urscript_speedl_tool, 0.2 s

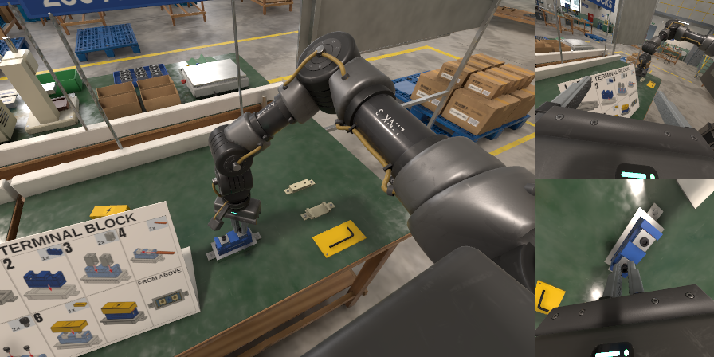R -76 611 397, 0 100 0, -96 0 28, 12. L -530 337 37, 58 10 81, 81 -4 -58, 110. Head -29 46. Camera 1509, 0 72 70, 100 0 0

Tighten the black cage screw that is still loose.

speedl(in_tool([0.000, 0.000, 0.001, 0.00, 0.00, 1.54]), a=5) # right
rq_move(255) # right
speedl(in_tool([0.000, 0.000, 0.000, 0.00, 0.00, 0.00]), a=5) # left
rq_move(0) # left
set_head([0.00, 0.00])
